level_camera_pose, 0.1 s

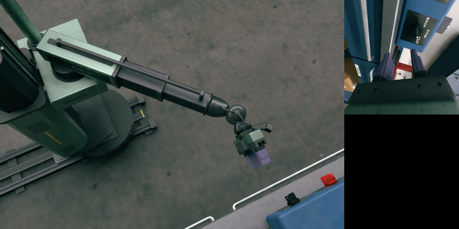R 282 1026 212, 41 14 -90, 45 -89 6, 38. Base. Camera 1968, -1 94 35, 100 2 0
R570756303541514410545411506038 B500500500

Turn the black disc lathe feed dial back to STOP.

R578752295543504410545412517038
